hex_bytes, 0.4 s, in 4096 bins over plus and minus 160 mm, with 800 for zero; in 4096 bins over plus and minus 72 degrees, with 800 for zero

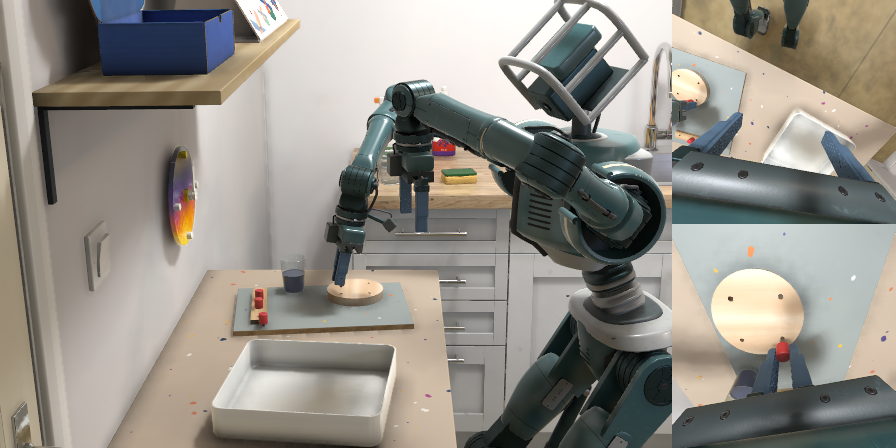R -9 699 1921, -20 98 -5, 20 0 -98, 16. L 127 489 1655, 0 100 0, 15 0 -99, 110. Base. Camera 766, -1 29 96, 100 2 0

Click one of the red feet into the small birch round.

8288018C8800800800FFF800800800800800800000800800800
